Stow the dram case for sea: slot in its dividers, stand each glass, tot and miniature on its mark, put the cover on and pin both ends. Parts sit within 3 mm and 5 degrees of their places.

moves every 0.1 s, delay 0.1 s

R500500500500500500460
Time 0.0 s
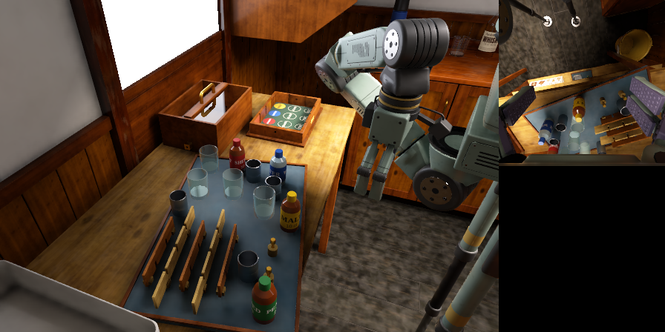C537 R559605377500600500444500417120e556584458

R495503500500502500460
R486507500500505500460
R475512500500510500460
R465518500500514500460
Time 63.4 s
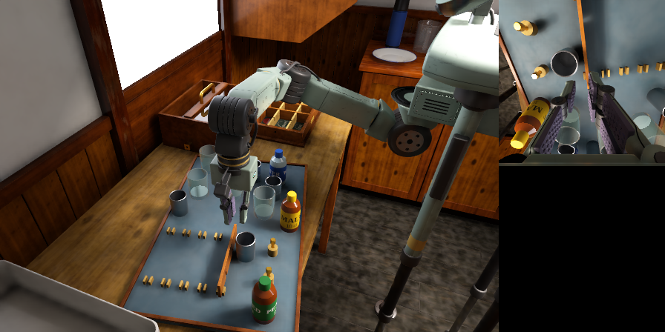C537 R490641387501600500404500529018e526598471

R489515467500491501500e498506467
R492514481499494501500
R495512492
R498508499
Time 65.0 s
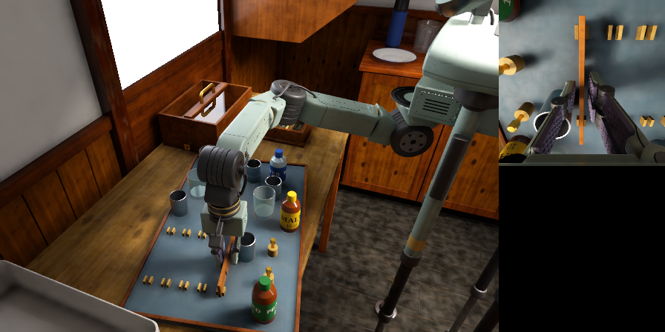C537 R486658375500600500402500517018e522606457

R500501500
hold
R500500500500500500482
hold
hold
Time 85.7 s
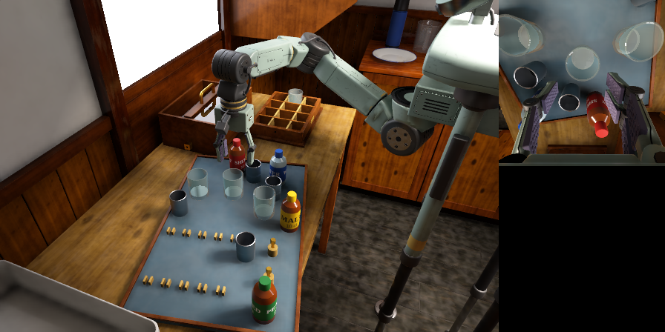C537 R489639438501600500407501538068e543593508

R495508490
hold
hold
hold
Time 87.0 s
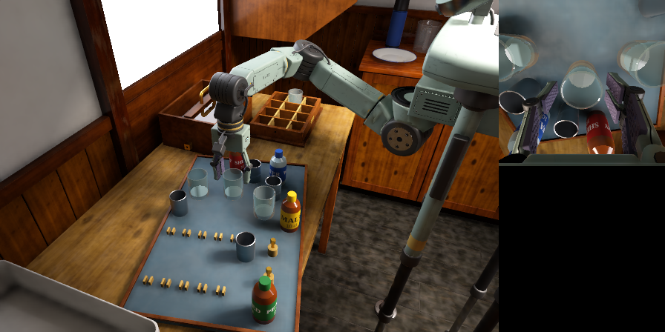C537 R488649436500600500407500538068e541597508

hold
R500500500500500500482
hold
hold
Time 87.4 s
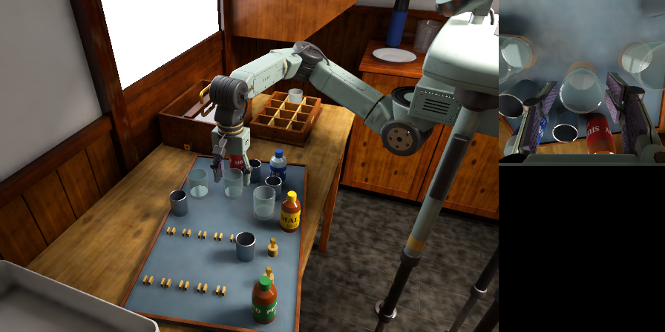C537 R488650436500600500407500538067e541598508

hold
hold
hold
hold
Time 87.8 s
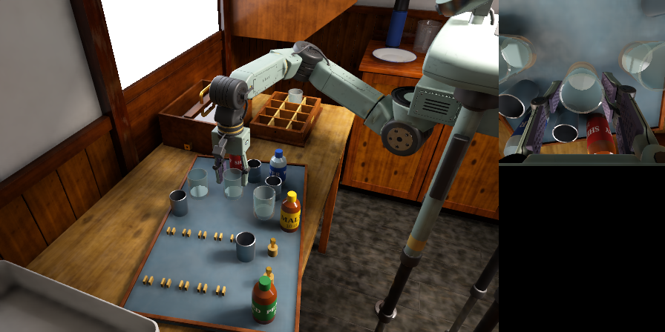C537 R488650436500600500407500538054e541598508

hold
R501493501
R502484503
R504471509
R507461516
R510455524
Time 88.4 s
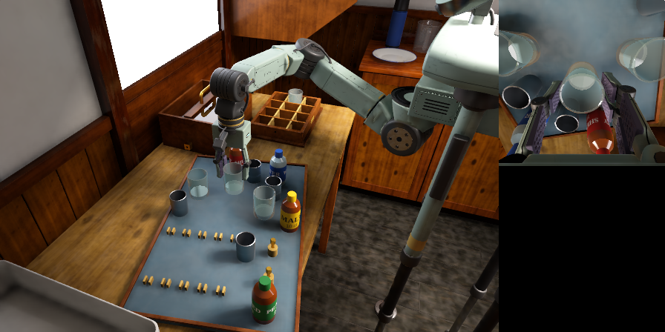C537 R488644437500600500407500538054e542595509

R512455528
R513459531
R515464533
R517476538
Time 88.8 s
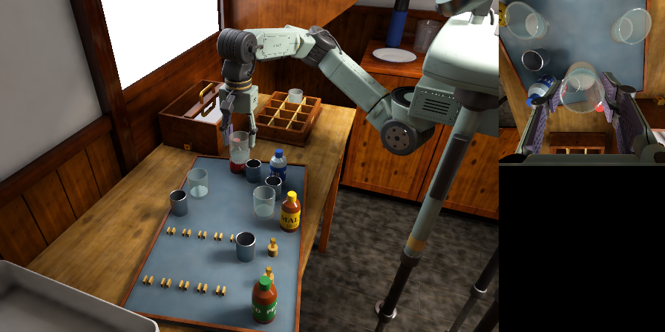C537 R494624450500600500407500538054e554587516

R519487543
R520497546
R521502548
R522504549
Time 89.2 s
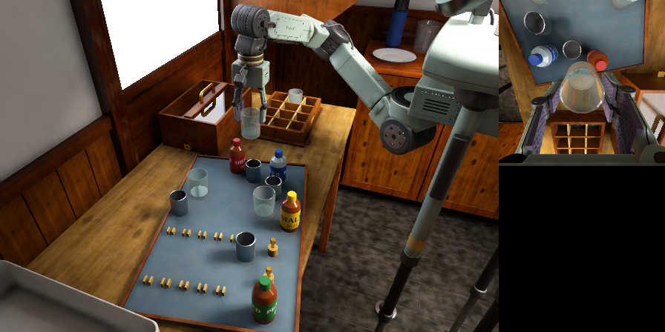C537 R501619466500600500407500538054e564588525

R522505550
R523505551
R522506550e541509520
R522506551e546502515
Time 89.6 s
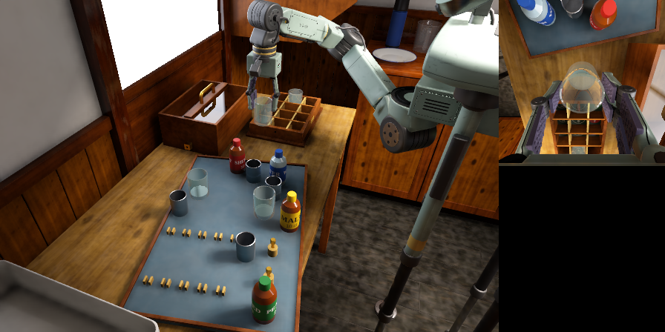C537 R511621488500600500407500538054e579594537

R523505551e543505513
R523505551e543502509
R522505551e543500506
R523505551e540502504
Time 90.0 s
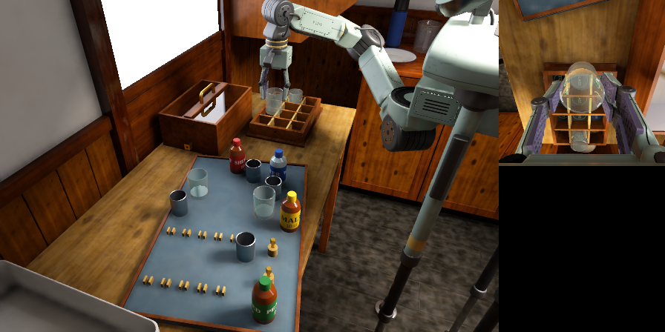C537 R521623509500600500407500538054e598596542

R522505550e538498500
R522505550e535499499
R522505550e529506501
R520509546e524510502
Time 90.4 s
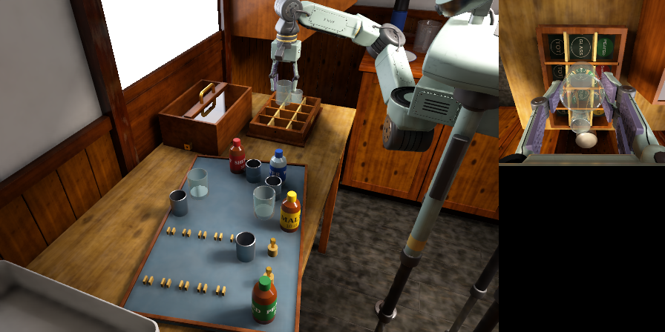C537 R530626531500600499407500538054e615596543

R517514540e524500497
R511519526e518499497
R507522514e511505500
R502521505
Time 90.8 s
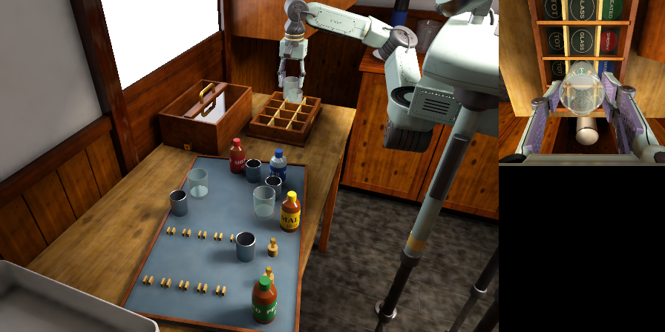C537 R538631548500600500407500538054e624598543

R500514501
hold
R500501499
hold
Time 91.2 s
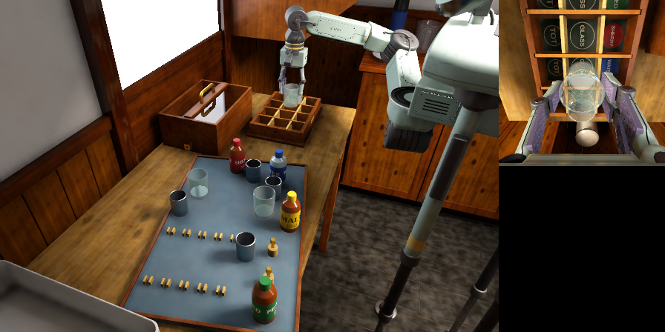C537 R539638549500600500407500538054e626600543

hold
R500500500
R499501499
R499504499
R500507499
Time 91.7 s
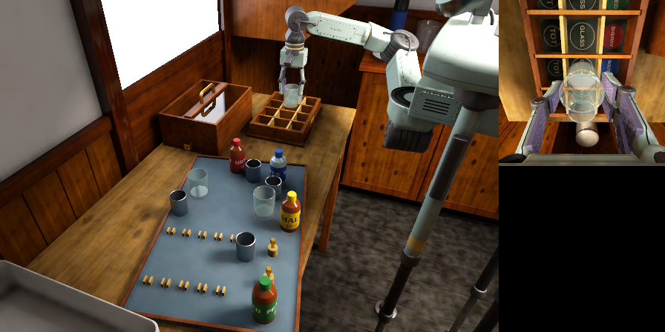C537 R538638549500600500407500538054e625601543

R500510499
R500512499
R500514500
R500515500
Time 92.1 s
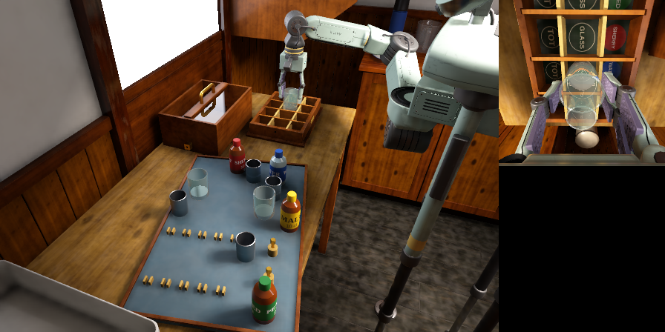C537 R538643548500600500407500538054e626603544

R500514500
R501511500
R501508500
R500505500
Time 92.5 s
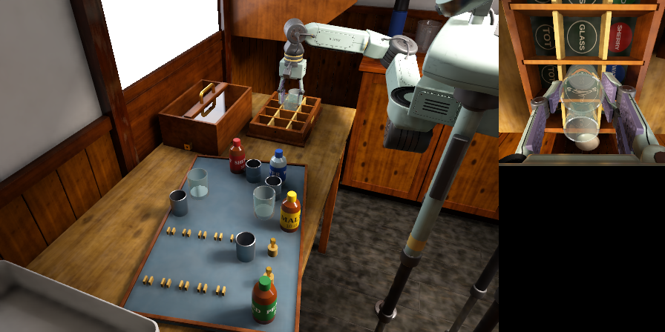C537 R538649548500600500407500538054e627606545

hold
hold
R500500500500500500510
R500500500500500500509
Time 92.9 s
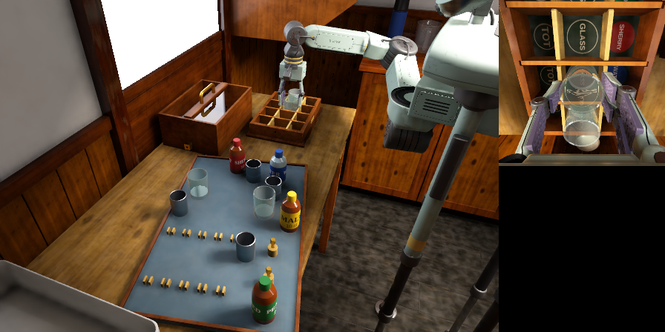C537 R538650548500600500407500538054e627606545

hold
hold
R500499500
R500490500
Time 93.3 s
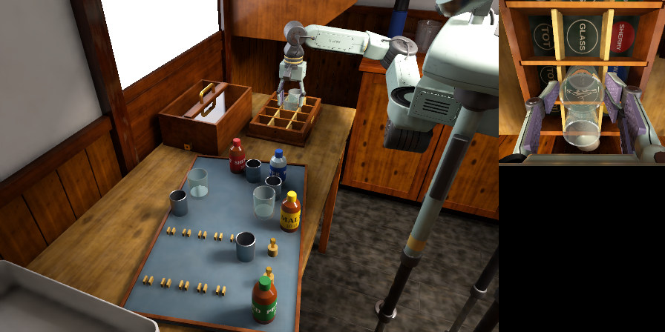C537 R538650548500600500407500538064e627606545

R499478499500500500504
R496469494
R491468486
R483476474
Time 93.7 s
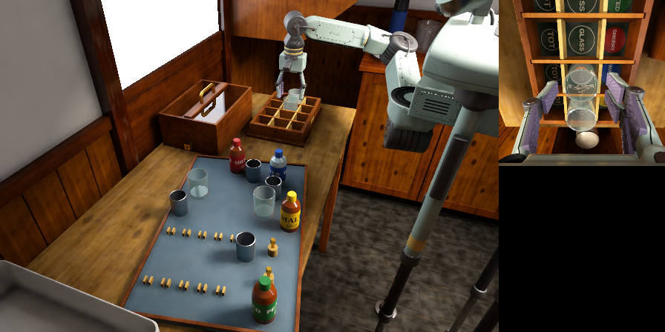C537 R537640547500600500407500538068e625602544

R475486463
R471493456
R469495454
R470497455
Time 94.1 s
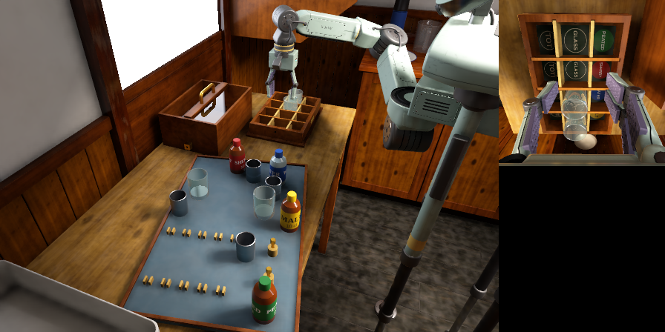C537 R526634531501600500407500538068e615596543

R470498454
R469497453
R470497454e459496492
R470497453e455503492
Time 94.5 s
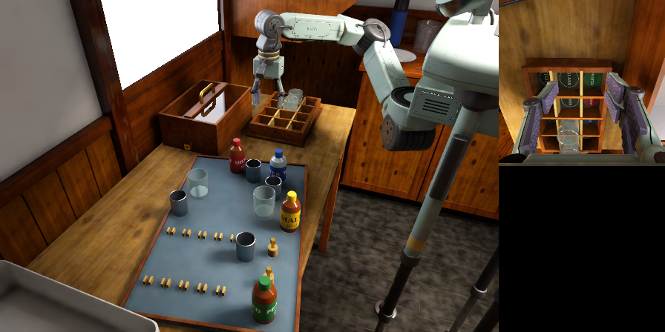C537 R513633511501600500407501538068e599591540

R469498454e455502489
R469497454
R469497454
R470497454e457501479
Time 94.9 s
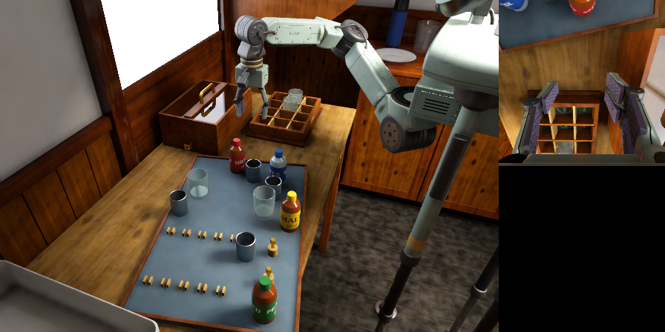C537 R500632491501600500407501538068e579590535

R470498454e454508478
R471498456e458506475
R471499457
R471501457
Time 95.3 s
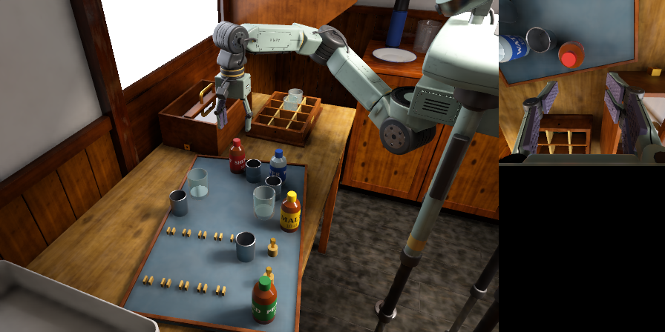C537 R486631469501600500407501538068e556591521

R471505456
R471510456
R471514456
R472516458
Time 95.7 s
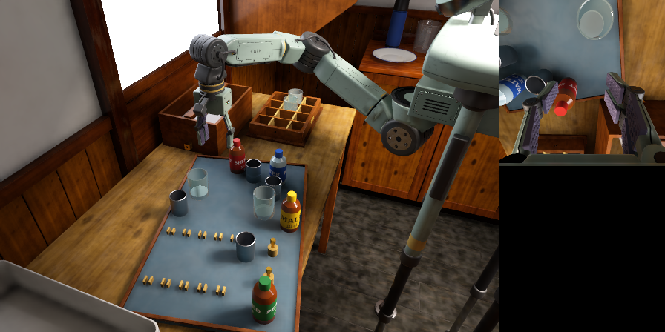C537 R475633453501600500407501538068e545592510

R473517460
R479515469
R486512479
R493506491
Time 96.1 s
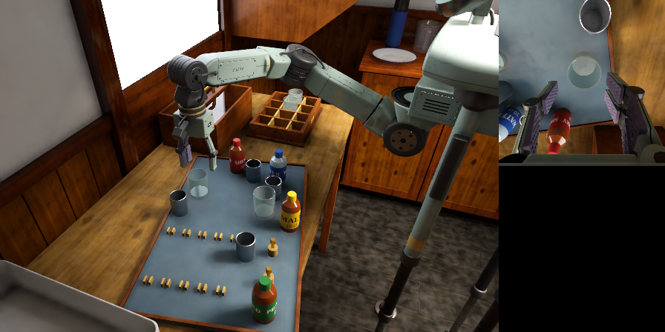C537 R465640438501600500407501538068e534596494

hold
R499500500
hold
hold
R500504500
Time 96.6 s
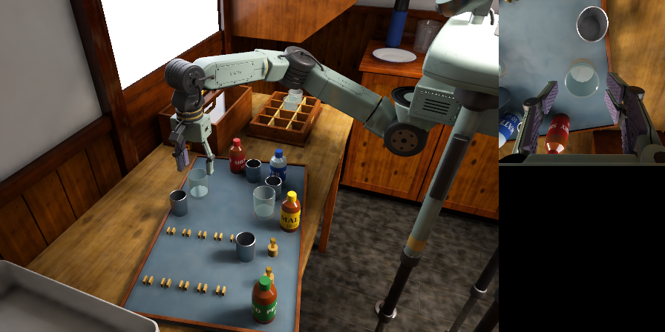C537 R464641436500600500407500538068e532597492

R500510500
R500517501
R500521501
R500518500
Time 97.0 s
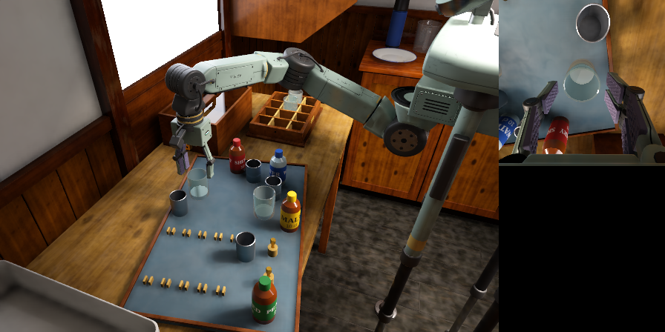C537 R464645436500600500407500538068e532598493

R500511500
R500505500
hold
R500500500
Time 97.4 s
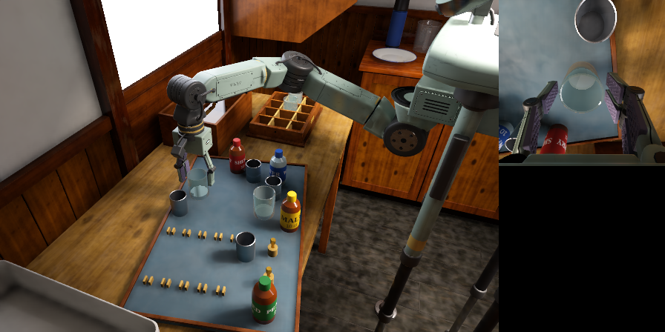C537 R464650436500600500407500538068e532601494

R500500500500500500483
hold
hold
hold
hold
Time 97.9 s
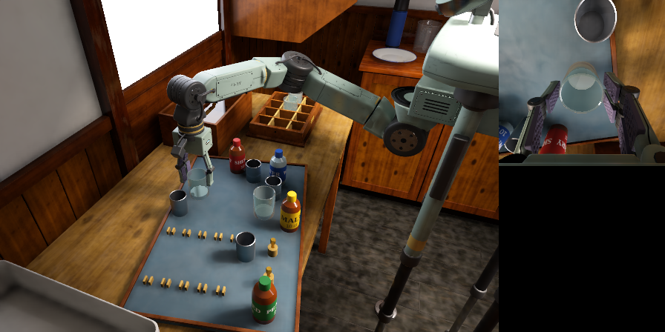C537 R464650436500600500407500538057e532601494

hold
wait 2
R500494501
R502486503
R506475509
